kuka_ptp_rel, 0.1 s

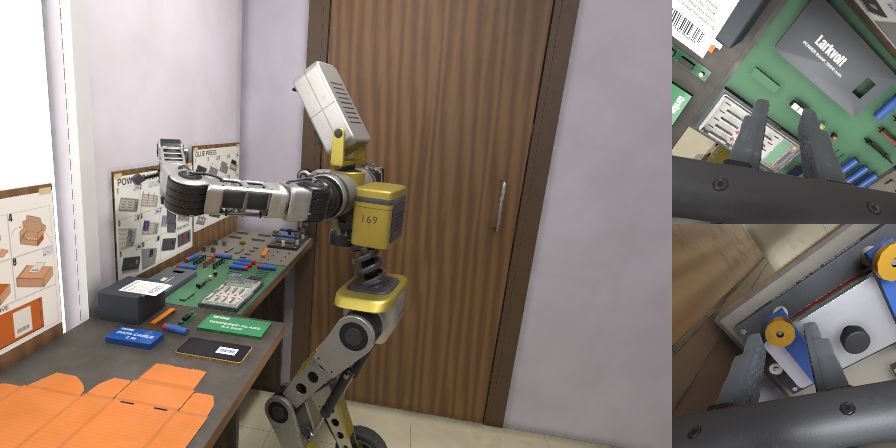R joints 84 80 -89 94 -91 85 24, 404 -458 77, 0 0 -100, 16 99 0, 34. L joints 98 57 -83 100 -83 103 -95, 440 280 202, 0 0 -100, 65 -76 0, 27. Torso joints 366. Base. Camera -417 1194 515, 36 -90 -23, -92 -39 7

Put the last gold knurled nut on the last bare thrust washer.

R: PTP_REL {A1 0.12, A2 -2.69, A3 0.40, A4 -0.80, A5 -0.09, A6 0.49, A7 3.84}
L: PTP_REL {A1 0.03, A2 0.00, A3 0.02, A4 0.07, A5 0.02, A6 0.03, A7 0.07}
